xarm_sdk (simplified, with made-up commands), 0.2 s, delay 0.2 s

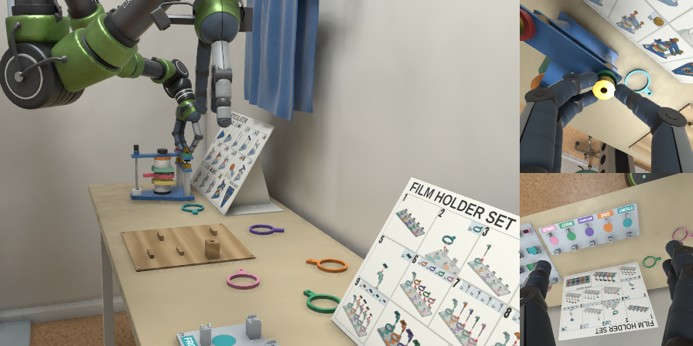R 301 -469 401, 0 1 -100, 14 99 1, 126, tips 0 -75 146, 12 74 147, -12 74 147. L 504 528 169, -1 3 -100, 50 -86 -3, 16, tips 0 17 144, 12 -18 146, -12 -16 146. Base. Camera 87 -1195 481, 35 91 -22, 93 -35 3
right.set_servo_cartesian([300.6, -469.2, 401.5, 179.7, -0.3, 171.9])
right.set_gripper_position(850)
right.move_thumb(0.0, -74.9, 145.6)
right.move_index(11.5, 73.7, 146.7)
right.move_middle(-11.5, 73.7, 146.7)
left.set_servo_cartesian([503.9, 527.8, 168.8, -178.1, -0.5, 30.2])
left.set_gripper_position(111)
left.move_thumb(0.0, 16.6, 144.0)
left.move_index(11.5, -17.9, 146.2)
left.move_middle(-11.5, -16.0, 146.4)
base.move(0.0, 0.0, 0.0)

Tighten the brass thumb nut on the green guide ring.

right.set_servo_cartesian([301.3, -469.0, 401.5, 179.7, -0.4, 171.9])
right.move_thumb(0.0, -74.8, 145.6)
right.move_index(11.5, 73.6, 146.8)
right.move_middle(-11.5, 73.6, 146.8)
left.set_servo_cartesian([500.5, 527.4, 167.4, -178.2, 0.1, -25.7])
left.set_gripper_position(12)
left.move_thumb(0.0, 5.8, 139.7)
left.move_index(11.5, -6.6, 142.3)
left.move_middle(-11.5, -5.0, 142.4)
base.move(0.0, -0.1, 0.0)
